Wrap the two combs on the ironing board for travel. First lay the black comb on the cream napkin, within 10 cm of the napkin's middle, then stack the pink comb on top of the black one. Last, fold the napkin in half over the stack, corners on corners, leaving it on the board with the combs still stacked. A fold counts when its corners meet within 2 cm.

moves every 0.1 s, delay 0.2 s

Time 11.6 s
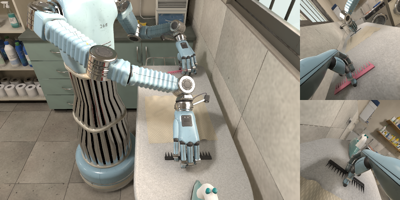C540 R535656361501600497502497400031t517550628i525598628m507599628r489618623l472610606e461590404 L546656498501600497473503596032t516450628i525402628m507401627r489383622l472352606e477633571

R499499498m500499500 L500499499m500501500l500532499
R499496498 L500496499l500535499
R500493499m500498500 L500493500l500526499
R500489500i500498500 L500489500i500502500m500503499r500502500l500515500
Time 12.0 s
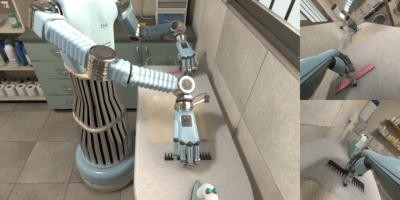C540 R535655360501600497502497400031t517552628i524598627m507599627r489595623l473597606e460589403 L546656497501600497473503596031t516449628i525402627m507401627r489405623l472383606e478633571

R500484501 L500484500
R500481501t500512499i500489500m500488499r500496500l500496500 L500481501t500498499
R501480500 L499481501
R501486501 L499486500
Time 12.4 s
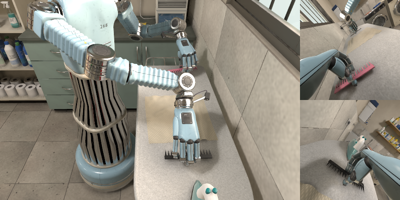C540 R534650360501600496502496400030t517552628i525598627m507599628r489594623l473596606e459586401 L546650497501600497473503596030t516448629i525402627m507400627r489407622l472404606e480631572

R499494500 L500493500t500490499i500506500m500510499r500502500l500503500
Lt501487498i500510499m500511499r500503500
hold
hold
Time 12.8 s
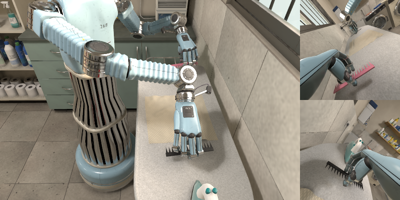C540 R535645360501600496502496400028t515552629i527595629m508598630r489590623l473593606e459583400 L546645497501600497473503596029t516448629i525404628m507402629r489408622l472406606e482629573

R498497506t503513498
R495493515499500500500
R492491526498501500500
R489492537498501500500e500491497
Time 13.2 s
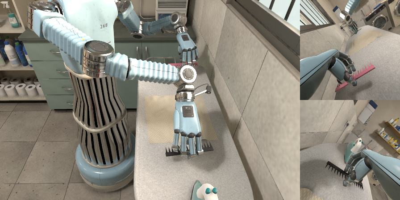C540 R534644362501600496502496400028t515552629i527595630m508598631r489590623l473593606e458583399 L546645497501600497473503596028t515448628i527405629m508402630r489410622l472407606e482630573

R487497544498500500500e503486500 Lt503487499m498511496
R486502546497500501500e507487506
R487509543e512492512
R489517537499501501500e512499514
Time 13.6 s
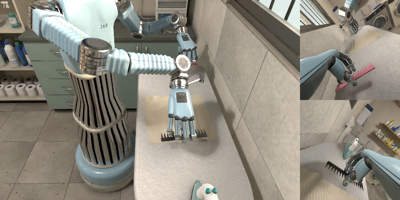C540 R530642378502600492502492400028t516552629i527595630m508598631r489590623l473593606e459578399 L546645497501600497473503596028t516448629i527405629m508402630r489410622l472407606e482629573

R493520524499501501500e511502514
R496520511e508504511
R498517503
R499515501
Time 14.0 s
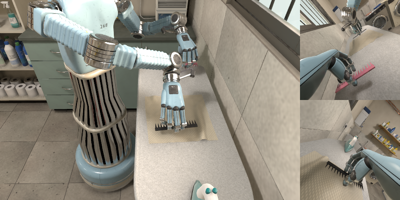C540 R526649391501599489502489401028t516552629i527595630m508598631r489590623l473593606e463578404 L546645497501600497473503596028t516448629i527405629m508403630r489410622l472407606e482630573

R500509500
hold
hold
Rt501518497
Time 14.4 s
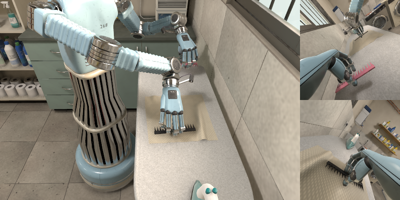C540 R526654392501599489501489401028t516552629i527595630m508598631r489590623l473593606e464581405 L546645497501600497473503596028t516448629i527405629m508403630r489410622l472407606e482629573

hold
hold
hold
Rt501516498
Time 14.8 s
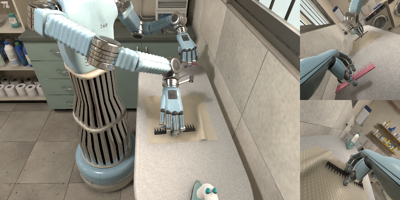C540 R526654392500599489501489401027t515553629i527596630m508598631r489590623l473593606e464581405 L546645497501600497473503596028t516448629i527405629m508403630r489410622l472407606e482630573

Ri498496498m499494497r500505501l499504501
Rt501507499i501511499m499509498r500517502l498516503
Rt501495499i499526498m501524497r500533501l499530502
Rt501490499i498530497m501525497r500534499l501532499
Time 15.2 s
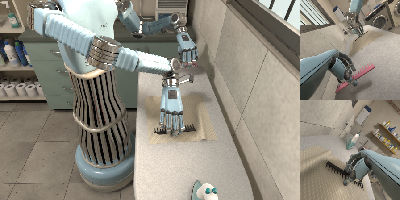C540 R526654392500599489501489401028t515556629i527599630m508602631r489596624l472598608e464581405 L546645497501600497473503596028t516448629i527405629m508403630r489410622l472407606e482630573

Rt501490500i498523498m498520498l502517498
Rt501497500m497511499r500510498l501512497
Rm498504499
Rt501502498
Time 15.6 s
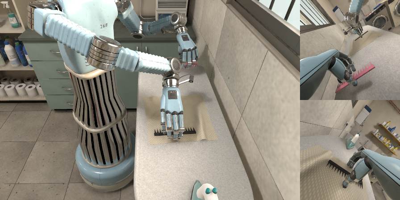C540 R526654392501599489501489401066t516547629i525629628m507628628r489629623l473628608e464581405 L546645497501600497473503596028t516448629i527405629m508403630r489410622l472407606e482630573

Rt500501499 Li496511497m500501500
hold
hold
R500500501
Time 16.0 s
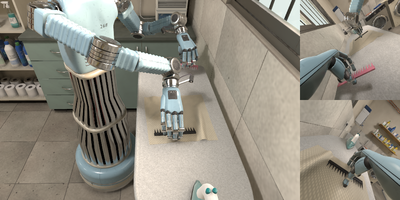C540 R526654392500599489501489401064t516549628i525630628m507629627r489630623l472633606e464581405 L546645497501600497473503596020t516443629i528402631m507412627r489410622l472407606e482630573

L499499494
R499499501 L497497485499501500500
L495495475
R500498500 L493494466498502499500
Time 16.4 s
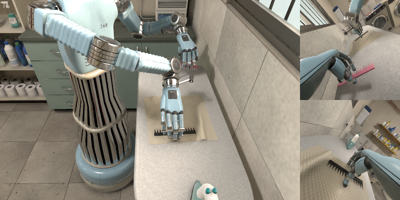C540 R526654392500599489501489401064t516549628i525630628m507629627r489630623l472633606e464581406 L545645494501600496473504596020t516443629i528402631m507412627r489410622l472407606e483630572

R500497500 L492495460498502499500e515510479
R500496501 L491495456498502499500e516511475
R499493500 L491495455498503500500e517510474
R499488500 L491495455498503500500
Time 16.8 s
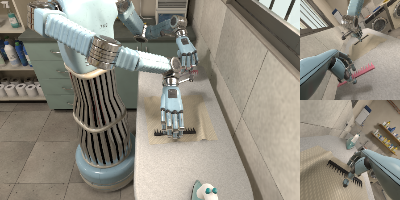C540 R526653392501599489501489401064t516549628i525630628m507629627r489630623l472633606e464580405 L542643477501600494476506597020t516443629i528402631m507412627r489410622l472407606e490634564

R497484500 L490497455497502499500
R493481500 L490498454497502499500
R481482499501499500500e491480485 L491499454497503499500
R467486498502499500500e483472478 L491499454t502493499i496512495m500499501
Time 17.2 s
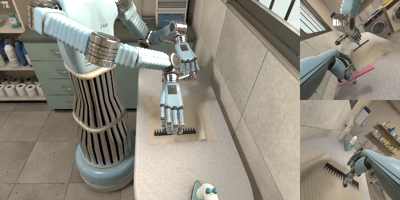C540 R524647392501599489502489401064t516549628i525630628m507629627r489630623l472633606e463575403 L538642457502600491480509598020t516443629i528402631m507412627r489410622l472407606e497637551

R456491498503499500500e481470478 L490499455498502500500
R450494499503500501500e478471479 L490500455497503500500
R448496499503500502500e478474482 L491501455497503499500
R449497499503500501500e476479482 L491500455497502499500
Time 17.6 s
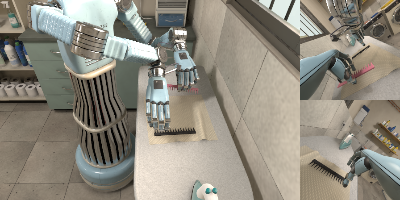C540 R507642392502600492503492400064t516549628i525630628m507629627r489630623l472633606e454563393 L535642437501599489484512598020t516443629i527402631m507412627r489410622l472407606e502640536

R448498498503500501500e473486481 L491502455498502500500e501503463
R448497498503499502500 L491502454498503500500
R452495499503499502500 L491501458497502499500
R457495499 L493502463497502499500
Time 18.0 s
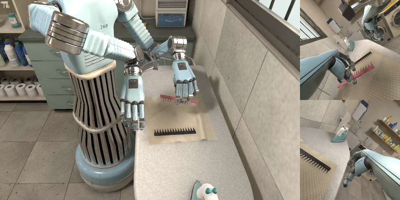C540 R485641392502600496505496400064t516549628i525630628m507629627r489630623l472633606e442555385 L531642417501599486488514598020t516443629i527402631m507412627r489410622l472407606e503640520

R466494499502500501500e478488491 L495501471
R475496500e488484498 L496501479
R485497501e495487500 L497500488
R494499501e499494500 L499501496499500500500
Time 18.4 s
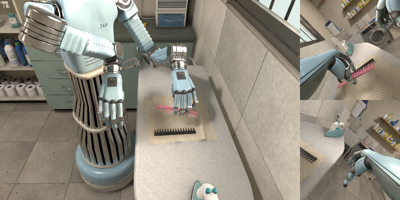C540 R470638391501600499506499400064t516549628i525630628m507629627r489630623l472633606e433550381 L528643404502599483490517598020t516443629i527402631m507412627r489410622l472407606e503639510

R499499500
hold
hold
R500500500
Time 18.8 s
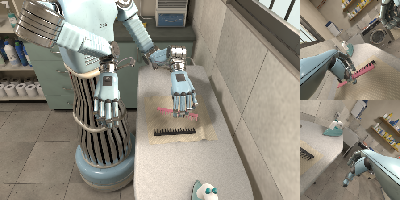C540 R468638391501600499506499400064t516549628i525630628m507629627r489630623l472633606e433549381 L528643403502598483490517598020t516443629i527402631m507412627r489410622l472407606e503639509

L500500498
L498504489
L496509479500499500500
L495511476500498500500
L496512479
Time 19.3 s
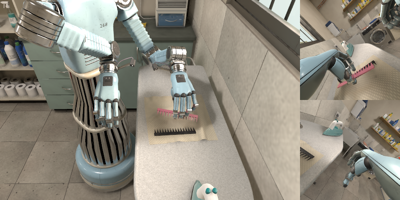C540 R468638392500600499506499400064t516549628i525630628m507629627r489630623l472633606e433549381 L527644399501598483490517598020t516443629i527402631m507412627r489410622l472407606e502639505

L497513484
L498513490e499502496
L499512496e500503501
L500509499e499503503
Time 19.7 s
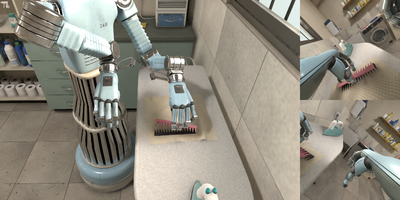C540 R468638391500600499506499400064t516549628i525630628m507629627r489630623l472633606e433549381 L526650391501599483488517598020t516443629i527402631m507412627r489410622l472407606e500639501

L500504500e499501502
L499502501500499500500e499501501
hold
L500500500500500500500
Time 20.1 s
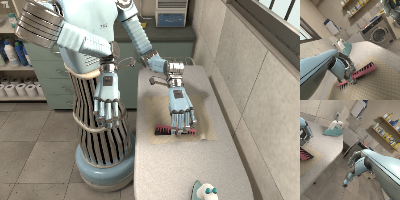C540 R468638391500600499506499400064t516549628i525630628m507629627r489630623l472633606e433549381 L526653390502598483488517598020t516444629i527402631m507411627r489410622l472407606e500640501

L500500500i497511496
Lt501495501i499505498
L500500501t500500501i500499500m500499500
Lt500502499i500497500m500497500r500497500l500497500
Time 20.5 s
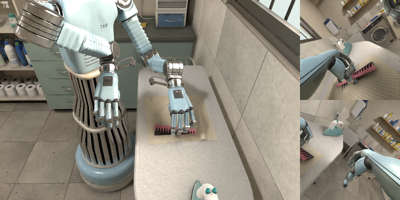C540 R468638391500600499506499400064t516549628i525630628m507629627r489630623l472633606e433549381 L526653390502598483488517598021t516444629i527402631m507411627r489410622l472407606e500640502

Lt500504498i499495500m500495500r500495500l500495500
Lt501508497i499484498m501482500r500482500l500479500
Lt500518496i498476497m500468500r500474501l500475502
Lt501514499i499478498m500472501r500469501l500473502
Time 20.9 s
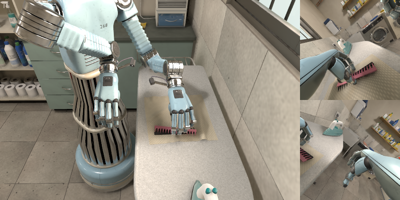C540 R468638391500600499506499400064t516549628i525630628m507629627r489630623l472633606e433549381 L526653390502599483488517598031t516447628i527395630m507404627r489403623l472399607e500640502

Lt499511500i499484498m499483501r500479500l501480499
Lt500500501i499492499m500489499r500486499l500487497
Lt499495499i499497499m500493499
Lt501485499r500497499
